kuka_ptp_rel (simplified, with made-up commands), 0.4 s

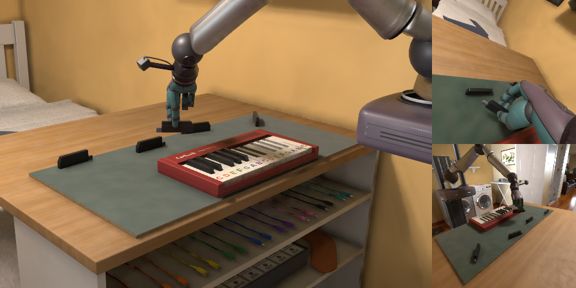R joints -44 57 -23 78 -26 35 89, 636 216 102, 1 1 -100, 81 -58 0, 6, tips 15 36 124, 24 58 125, 6 58 125, -10 42 56, -22 41 51. Torso joints 727. Base. Camera -355 1107 496, 65 -69 -32, -72 -69 3

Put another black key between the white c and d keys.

PTP_REL {A1 -6.67, A2 -3.99, A3 -4.41, A4 11.36, A5 8.46, A6 11.80, A7 20.78}
GRIP(0.0)
